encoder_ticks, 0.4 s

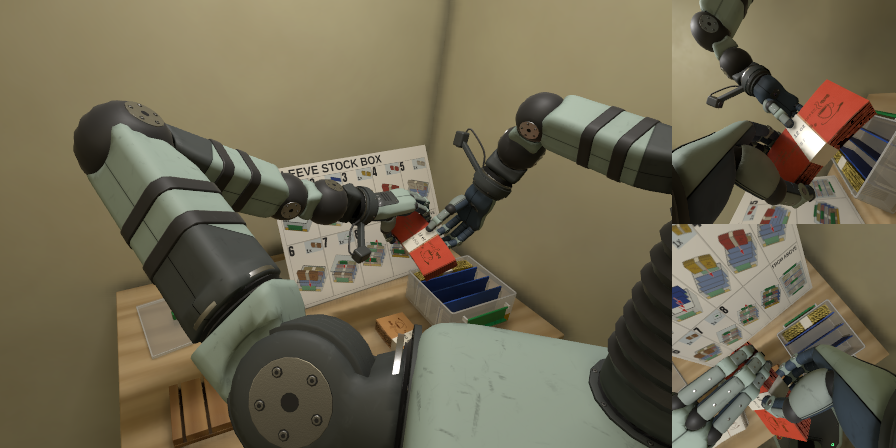R joints 112 -3 77 53 67 -41 23, 523 117 217, -44 73 -52, 54 -24 -80, 23, tips 13 19 104, 18 55 105, 3 55 105, -10 54 102. L joints 144 54 19 120 -14 2 -92, 535 164 213, 53 -27 -80, -41 74 -53, 60, tips 13 -3 104, 18 -76 106, 4 -75 105, -10 -74 102. Torso joints 643. Base. Camera -138 148 584, 85 19 -49, 24 -97 3
3328,2012,2923,2651,2809,1585,2305,23,13,19,104,18,55,105,3,55,105,-10,54,102,3684,2662,2260,3410,1889,2067,996,60,13,-3,104,18,-76,106,4,-75,105,-10,-74,102,643,0,0,2048

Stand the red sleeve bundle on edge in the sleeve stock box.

3328,2013,2923,2652,2810,1585,2306,8,14,31,102,18,51,104,3,53,104,-11,50,102,3718,2673,2250,3425,1906,2061,1002,71,13,5,104,18,-84,105,4,-82,105,-10,-82,102,643,0,0,2048
